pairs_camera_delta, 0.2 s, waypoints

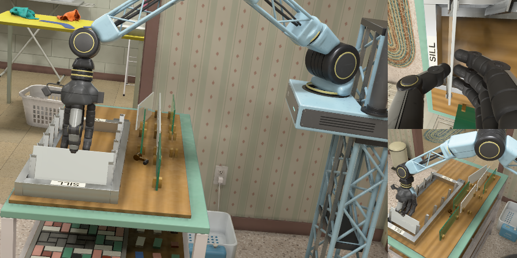R -328 41 1459, -11 99 6, -9 -7 99, 4, tips 0 -15 176, 30 12 178, 0 12 178, -30 12 178. Camera 679, 13 -94 -32

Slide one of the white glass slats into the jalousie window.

position x=+8 y=-32 z=+12 rotation rx=+0.0 ry=+0.1 rz=-0.3 grip=+15 thumb thumb_x=+0 thumb_y=-9 thumb_z=-1 index index_x=+0 index_y=+10 index_z=+0 middle middle_x=+0 middle_y=+10 middle_z=+0 ring ring_x=+0 ring_y=+10 ring_z=+0
